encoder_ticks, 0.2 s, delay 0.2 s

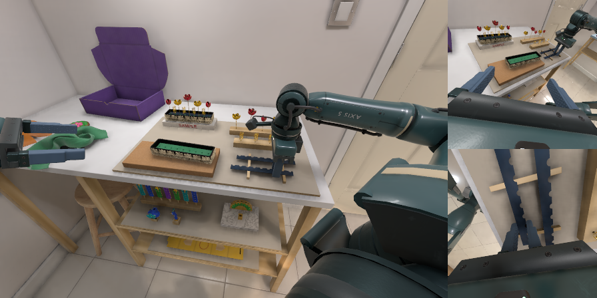R joints 101 92 -97 125 -88 94 -12, 320 -391 826, -1 0 -100, 71 -70 -1, 18. L joints 57 20 -25 85 -86 82 -41, 538 28 972, 7 -92 -38, -100 -7 0, 110. Torso joints 242. Base. Head -35 37. Camera 100 -50 1184, 65 -46 -60, -58 -82 0
3196,3090,942,3470,1048,3113,1914,18,2699,2271,1759,3018,1072,2977,1582,110,242,0,0,2048,1646,2468

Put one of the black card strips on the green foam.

3234,3055,1006,3449,1110,3196,1935,17,2699,2271,1759,3018,1072,2977,1582,110,242,0,0,2048,1647,2468
